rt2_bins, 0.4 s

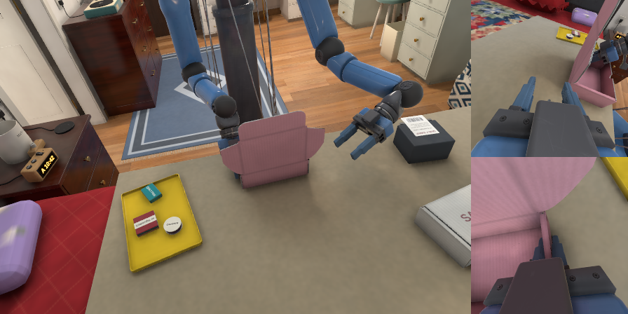R 549 -100 37, 62 4 -78, 6 -100 0, 14. L 630 208 142, 32 -85 -41, -94 -35 0, 55. Base. Camera 1227 -103 716, -75 0 -66, 12 98 -14

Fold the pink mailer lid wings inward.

0 127 129 128 128 129 127 224 127 119 128 127 129 124 106 128 128 128
